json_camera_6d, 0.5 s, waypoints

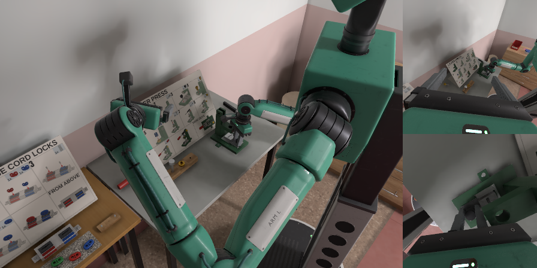R 168 34 1505, -11 77 63, -44 -61 66, 24. L -140 -79 840, 13 -33 94, 98 20 -7, 110. Base. Camera 1081, 1 -74 -68
{"right": {"position": [0.168, 0.034, 1.505], "rotation": [-0.889, 0.210, -0.406, -0.444, -0.609, 0.658], "gripper": 0.024}, "left": {"position": [-0.140, -0.079, 0.840], "rotation": [0.167, -0.924, -0.344, 0.977, 0.202, -0.066], "gripper": 0.110}, "base": [0.000, 0.000, 0.000]}

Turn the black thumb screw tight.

{"right": {"position": [0.171, 0.035, 1.505], "rotation": [-0.966, 0.075, -0.247, -0.235, -0.650, 0.722], "gripper": 0.015}, "left": {"position": [-0.139, -0.079, 0.840], "rotation": [0.169, -0.924, -0.344, 0.977, 0.203, -0.065], "gripper": 0.110}, "base": [0.000, 0.000, 0.000]}
